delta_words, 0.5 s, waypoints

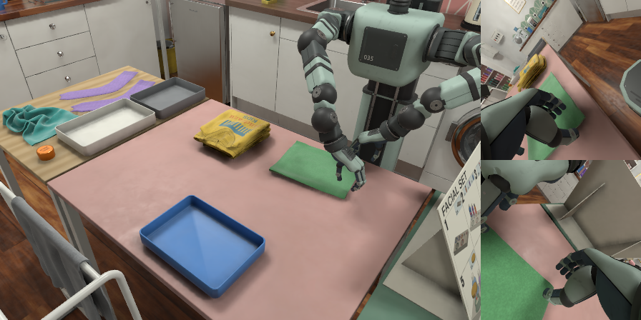R 315 684 827, 0 100 1, 80 1 -60, 38, tips 13 14 104, 18 64 105, 3 65 105, -11 65 102. L 398 682 951, 1 100 1, 86 0 -51, 38, tips 13 -14 104, 18 -64 105, 3 -65 105, -11 -65 102. Base. Camera 1534, 0 59 81, 100 0 0

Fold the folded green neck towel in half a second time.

R right 5 away 9 tipaway 0 open 1t500500500i500500500m500500500r500500500 L right 6 away 10 tipaway 0 open 1t500500500i500501500m500500500r500501500 B511501501
